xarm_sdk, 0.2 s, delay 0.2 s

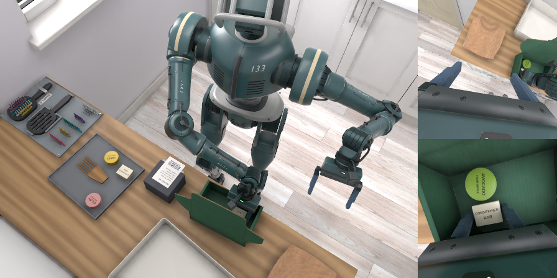R 410 141 20, 31 -3 -95, -9 -100 0, 64. L 340 399 281, 55 0 -83, 0 -100 1, 110. Base. Camera 902 234 1380, -47 -21 -86, -40 92 0
right.set_servo_cartesian([409.6, 140.8, 19.8, 179.8, -18.3, -5.0])
right.set_gripper_position(497)
left.set_servo_cartesian([340.2, 399.0, 281.3, 179.6, -33.4, 0.5])
left.set_gripper_position(850)
base.move(0.0, 0.0, 0.0)

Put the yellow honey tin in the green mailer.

right.set_servo_cartesian([410.5, 124.3, 81.5, 179.8, -18.3, -5.0])
left.set_servo_cartesian([340.1, 398.9, 281.6, 179.6, -33.4, 0.5])
base.move(-0.1, -0.1, 0.0)
